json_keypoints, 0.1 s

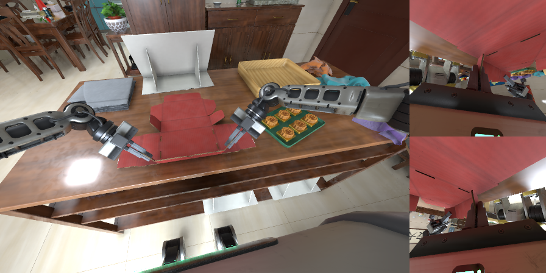R 384 -159 46, -29 67 -69, -71 -63 -31, 2. L 389 123 47, -31 -65 -69, 69 -65 31, 2. Base. Head -12 50. Camera 115 -15 440, 63 -13 -77, -20 -98 0
{"right": {"points": [419.1, -239.3, 128.4, 391.9, -152.3, 49.4, 376.1, -166.4, 42.5]}, "left": {"points": [426.5, 201.9, 129.2, 396.7, 116.1, 50.1, 381.3, 130.7, 43.1]}, "base": [0.0, 0.0, 0.000], "head": [-0.202, 0.878]}

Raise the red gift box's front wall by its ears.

{"right": {"points": [418.5, -237.1, 128.4, 399.9, -142.6, 53.1, 367.0, -171.9, 38.8]}, "left": {"points": [426.4, 200.8, 128.3, 404.8, 106.5, 53.7, 372.8, 136.6, 39.1]}, "base": [-0.1, 0.0, 0.000], "head": [-0.200, 0.878]}
